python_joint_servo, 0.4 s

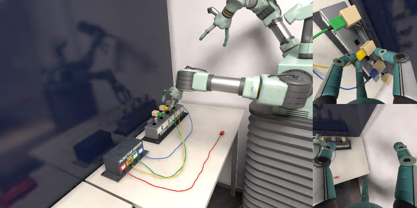R joints 145 17 -95 96 -135 137 -46, 465 -116 566, 65 -35 -68, -45 -89 3, 142, tips 0 -82 147, 71 41 147, -71 41 147. L joints 97 18 -106 84 -144 82 61, 682 89 181, 61 9 -78, 77 12 62, 44, tips 0 35 147, 14 -25 150, -6 -25 148. Torso joints 407. Base. Camera -29 975 630, 63 -69 -36, -76 -64 -11
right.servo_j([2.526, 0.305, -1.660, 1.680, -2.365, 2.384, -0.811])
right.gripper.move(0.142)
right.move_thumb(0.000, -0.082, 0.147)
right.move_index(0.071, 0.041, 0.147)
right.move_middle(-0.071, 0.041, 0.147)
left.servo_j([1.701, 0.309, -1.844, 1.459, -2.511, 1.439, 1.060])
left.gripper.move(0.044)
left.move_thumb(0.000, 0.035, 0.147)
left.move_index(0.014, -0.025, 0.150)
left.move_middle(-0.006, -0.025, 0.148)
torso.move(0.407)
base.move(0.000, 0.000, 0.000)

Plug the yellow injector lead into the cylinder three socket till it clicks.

right.servo_j([2.523, 0.303, -1.661, 1.675, -2.366, 2.381, -0.813])
left.servo_j([1.686, 0.336, -1.866, 1.559, -2.613, 1.452, 1.157])
left.gripper.move(0.018)
left.move_thumb(0.000, 0.036, 0.147)
left.move_index(0.008, -0.006, 0.148)
left.move_middle(0.003, -0.004, 0.142)
base.move(0.001, 0.000, 0.000)
